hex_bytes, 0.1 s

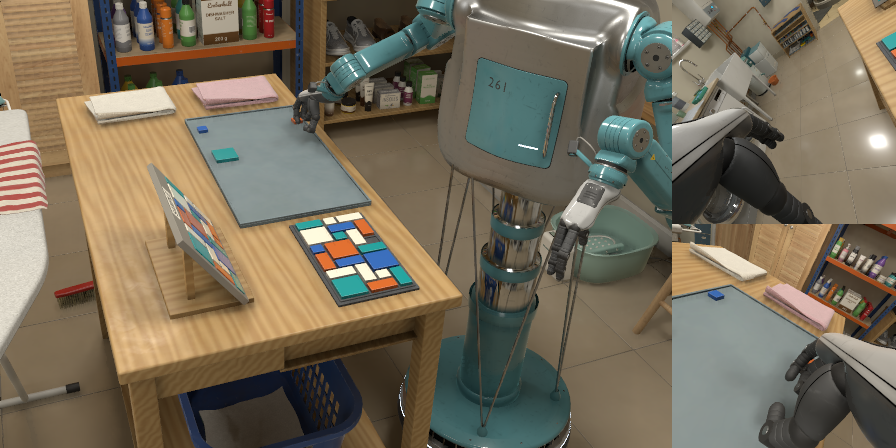R -62 890 1854, -27 95 -14, -46 1 89, 19, tips 17 23 106, 17 71 107, 6 43 74. L 435 776 1141, 1 100 2, 62 -3 78, 96, tips 15 12 123, 21 -106 124, 4 -106 125. Base. Camera 1782, 2 54 84, 100 -3 0

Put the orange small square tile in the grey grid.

79F92B7FE7F37FC812CC1800800800800800800800800800800800800800800800000800800800800800800800800800800800800
